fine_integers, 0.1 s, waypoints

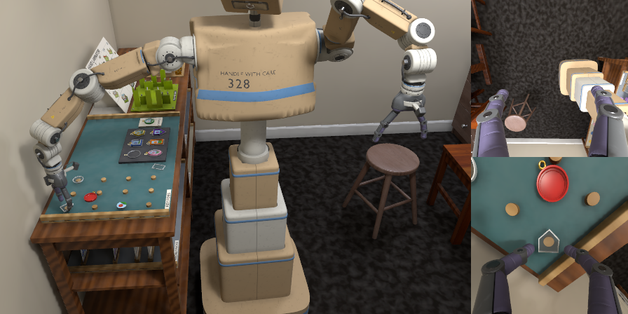R 137 -715 49, 0 0 -100, 78 62 0, 46, tips 0 -32 146, 0 31 147. L 358 387 385, 0 0 -100, 0 -100 0, 126, tips 0 75 146, 0 -74 147. Base. Camera 1364 -205 1070, -81 8 -58, 11 99 -1
13680,-71538,4919,13683,28241,-2,4612,0,-3176,14596,0,3096,14678,35844,38691,38523,-31397,16,35,12610,0,7455,14602,0,-7407,14654,0,0,0

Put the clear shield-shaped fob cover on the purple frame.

13460,-71716,3119,13763,28138,-120,4645,0,-3211,14598,0,3162,14675,35790,38692,38507,-31406,16,19,12610,0,7455,14603,0,-7407,14654,54,1,4
